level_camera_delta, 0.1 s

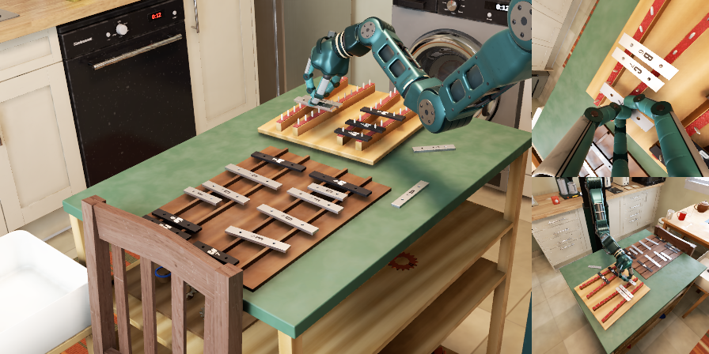R 81 705 1669, -36 90 24, 76 44 -48, 11, tips 0 9 143, 13 7 153, -14 8 153. Base. Camera 802, -2 48 87, 100 5 0

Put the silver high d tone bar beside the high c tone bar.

R492502531501500501497t500499501i475485482m525485483 B500500500
